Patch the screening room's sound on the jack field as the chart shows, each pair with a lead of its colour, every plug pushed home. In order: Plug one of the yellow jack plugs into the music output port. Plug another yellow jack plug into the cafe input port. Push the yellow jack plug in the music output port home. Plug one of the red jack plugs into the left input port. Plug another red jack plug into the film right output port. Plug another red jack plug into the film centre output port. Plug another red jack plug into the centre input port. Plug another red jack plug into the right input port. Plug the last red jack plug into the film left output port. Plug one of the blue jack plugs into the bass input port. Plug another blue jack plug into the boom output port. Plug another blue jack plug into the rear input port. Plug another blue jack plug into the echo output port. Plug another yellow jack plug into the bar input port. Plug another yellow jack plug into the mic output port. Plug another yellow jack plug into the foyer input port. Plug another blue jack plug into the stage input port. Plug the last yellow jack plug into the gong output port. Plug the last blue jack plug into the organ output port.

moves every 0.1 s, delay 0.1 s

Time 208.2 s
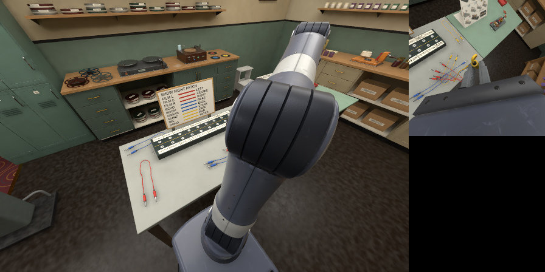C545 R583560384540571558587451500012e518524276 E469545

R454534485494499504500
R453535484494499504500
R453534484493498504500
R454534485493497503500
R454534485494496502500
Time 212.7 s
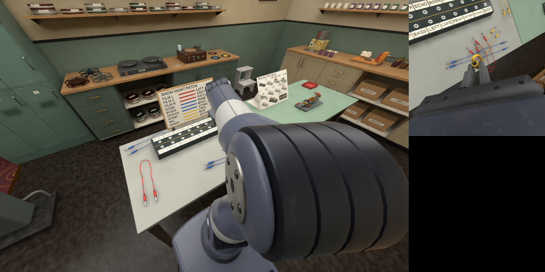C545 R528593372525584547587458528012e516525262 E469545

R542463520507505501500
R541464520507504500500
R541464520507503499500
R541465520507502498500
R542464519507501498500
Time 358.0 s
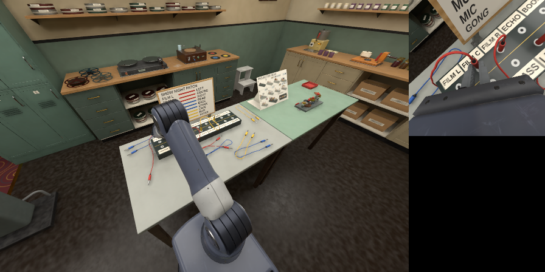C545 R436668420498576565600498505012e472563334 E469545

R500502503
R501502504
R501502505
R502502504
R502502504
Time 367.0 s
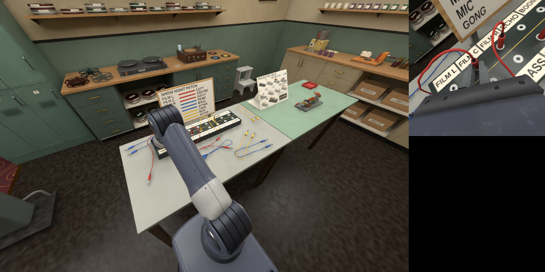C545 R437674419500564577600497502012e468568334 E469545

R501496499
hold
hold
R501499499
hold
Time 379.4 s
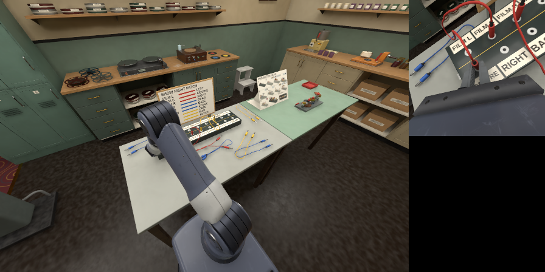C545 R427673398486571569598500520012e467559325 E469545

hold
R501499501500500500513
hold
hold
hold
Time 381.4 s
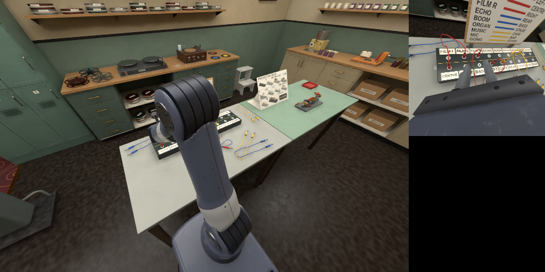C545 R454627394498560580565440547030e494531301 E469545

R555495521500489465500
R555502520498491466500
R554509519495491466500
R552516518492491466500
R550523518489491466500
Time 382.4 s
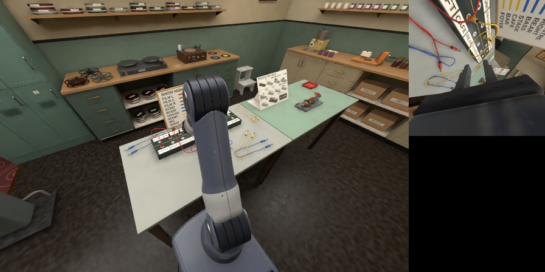C545 R507646413539561569451451572030e500543326 E469545

R524548507481487476500
R518547505482487479500
R512538502486489484500
R507526500490493490500
R503513500495497495500
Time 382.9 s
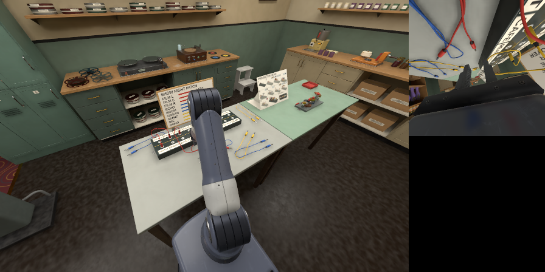C545 R517669416549564559425497566030e499558341 E469545

R501504500
R500500499
hold
hold
R504502504500499500500
R509506510500497500500
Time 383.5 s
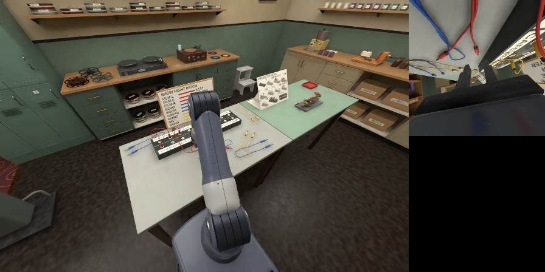C545 R518672416550564558423501564030e499560343 E469545

R513511515500496501500
R515515519500496501500
R515521518500496500500
R512523515
R508520510
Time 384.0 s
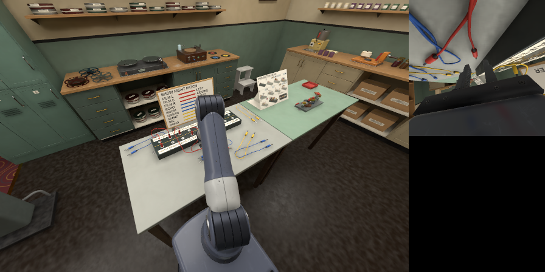C545 R525681425546565561419501559030e505569350 E469545

R505515505
R502509501
R501504500
R500501499
hold
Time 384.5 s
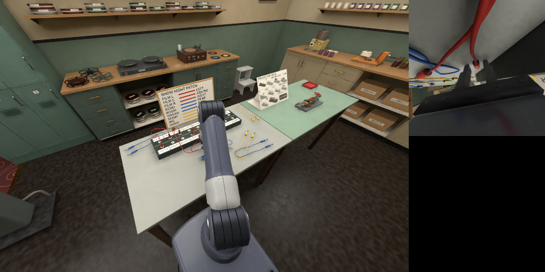C545 R527687428546565561419501559030e505573353 E469545

hold
R500500499500499500469
hold
hold
hold
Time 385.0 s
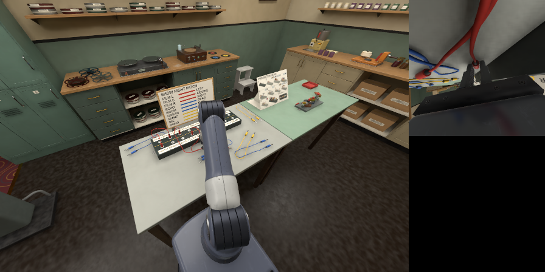C545 R526687428545564562419501558013e505573353 E469545

hold
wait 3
R500493498
R499485495500501501500
R496474491502504504500
R494468484504508509500
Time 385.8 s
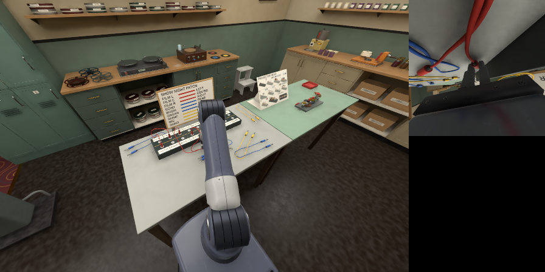C545 R526683426545565561419500559013e505568349 E469545

R493469474507515515500
R493474464509520520500
R492480454509523523500
R490485448507524523500
R488489445506524522500
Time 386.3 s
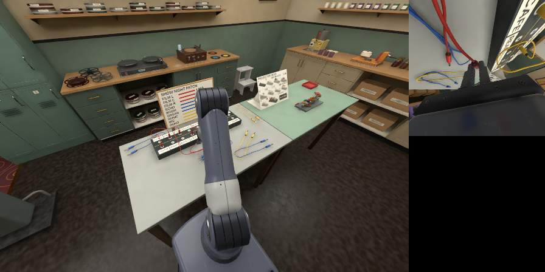C545 R522669408542571556449467579013e504550335 E469545

R488493443505524521500
R485495442505525522500
R482497445506526522500
R478498451506527522500
R474498460507527522500
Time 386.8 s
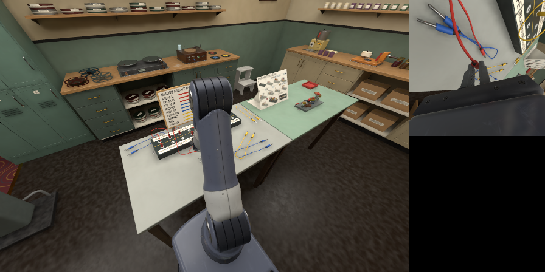C545 R513665378535581547507448585012e501538319 E469545

R467494476509526523500
R460491492511525524500
R454489509511523524500
R451489521511520523500
R450491529510519522500
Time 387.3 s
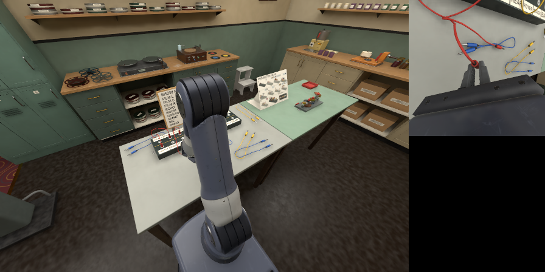C545 R492661373522584549565450557012e496535311 E469545

R451495533509517521500
R452498536508516520500
R453500536507516520500
R454502536506516520500
R455503536505515520500
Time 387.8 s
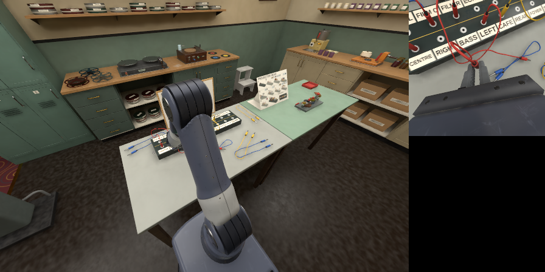C545 R465659391508582557594475524012e486542319 E469545

R456505535504513518500
R460506531504509515500
R471508522504505509500
R483508512503501504500
R493506505
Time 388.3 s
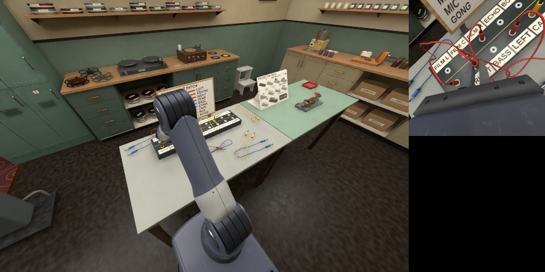C545 R445663407498579562600499505012e478552326 E469545

hold
R501500500
hold
hold
hold
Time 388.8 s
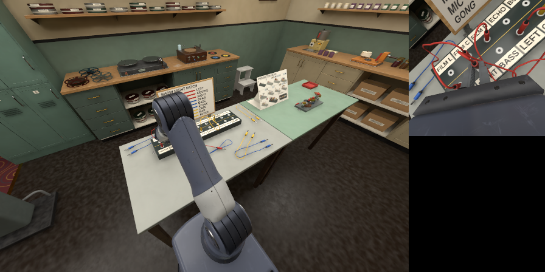C545 R444665408497578562600499505012e477553327 E469545

R501500499
R501502499500500501500
R501504499
R501504499
R501504500
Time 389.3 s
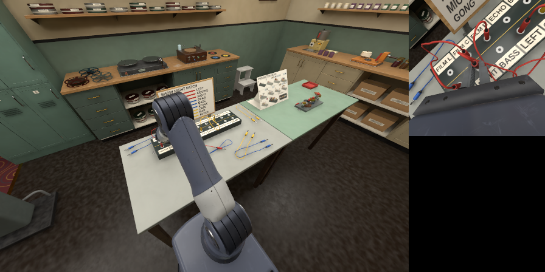C545 R444666408497578562600500505012e477554328 E469545

R501505500
R501505499
R501505499
R501505499
R501505499
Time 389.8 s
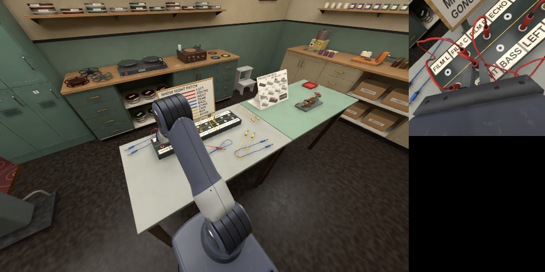C545 R444669408497578563600500505012e476556329 E469545

R501506499
R501507499
R501507500
R501507499
R501509500
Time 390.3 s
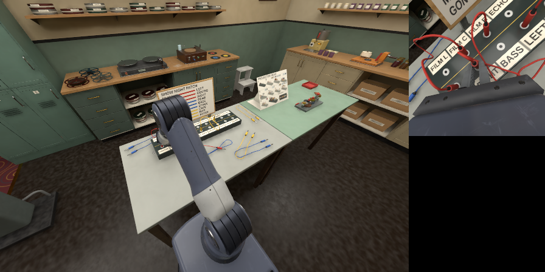C545 R444671408497578563600500505012e475557330 E469545

R501510500
R501512500
R501510500
R501510500
R501510500
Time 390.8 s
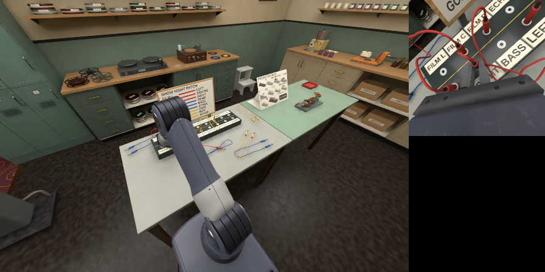C545 R444674408497578563600500505012e474559332 E469545

R501512500
R501511500499500500500
R501509500
R501506500
R501504500
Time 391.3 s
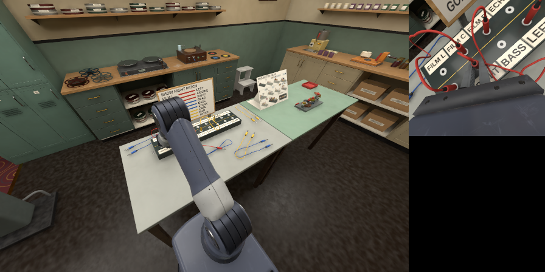C545 R444674408497577564600500505012e474559331 E469545

R501501500
R501499500
hold
hold
R501499500500500500513
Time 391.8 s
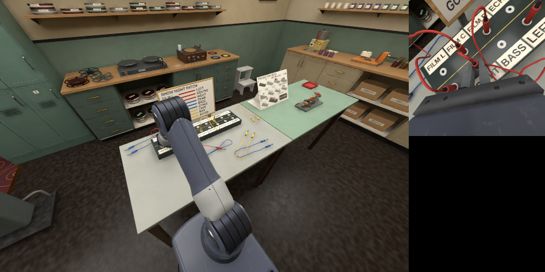C545 R444674408497578563600500506012e475559331 E469545

hold
R501499499
hold
hold
R501495497
R501490494
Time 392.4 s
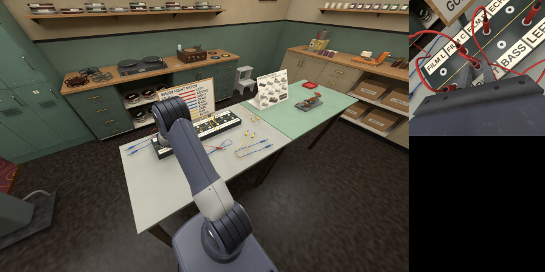C545 R444674408497578563600500506025e475558330 E469545

R501479488
R502469482
R503460478500500499500
R505456478501499496504
R513456485501496490500
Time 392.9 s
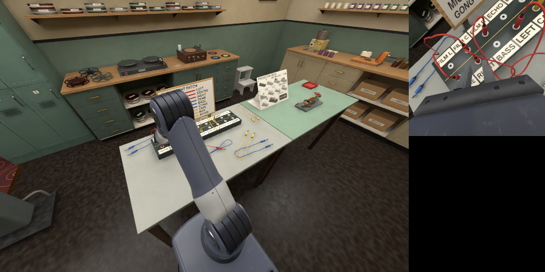C545 R444658400498578563600498506026e480545319 E469545

R522458493501493482500
R532464501498491475500
R541471508495490470500
R549479512491491468500
R554486513487493468500
